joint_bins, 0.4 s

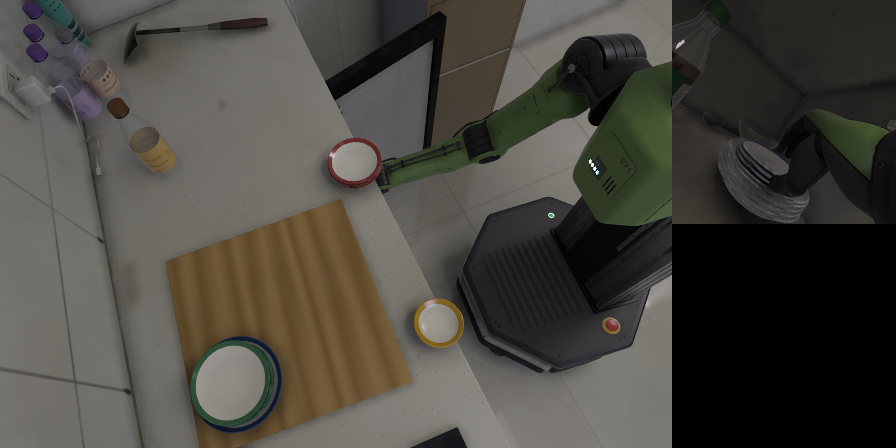R joints 16 16 54 12 16, 654 -330 98, 71 -8 -70, 69 -8 72, 34, tips 15 20 124, 24 69 126, 7 69 125, -10 40 66. Torso joints 440. Base. Camera 604 293 1254, -1 -43 -90, -96 27 -11

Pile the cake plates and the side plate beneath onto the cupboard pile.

107 135 174 93 137 81 129 131 128 128 128 128 128 128 128 128 128 128 128 128 128 128
